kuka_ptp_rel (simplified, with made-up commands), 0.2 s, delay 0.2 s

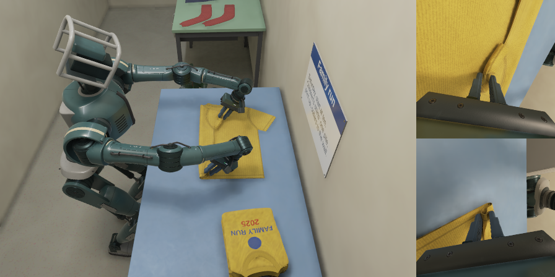R joints 95 15 -119 48 -48 108 -60, 481 -165 812, -65 0 -76, -76 0 65, 18. L joints 88 8 -99 25 107 -113 -72, 546 181 811, -51 -1 -86, -86 1 51, 17. Torso joints 260. Base. Camera 511 -1020 1906, -2 69 -72, 100 1 -3

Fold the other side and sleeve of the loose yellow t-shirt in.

R: PTP_REL {A1 0.88, A2 0.80, A3 0.16, A4 1.77, A5 -0.61, A6 -1.72, A7 0.55}
L: PTP_REL {A1 0.47, A2 0.60, A3 0.20, A4 1.28, A5 -0.21, A6 0.83, A7 0.64}
L: GRIP(20.5)
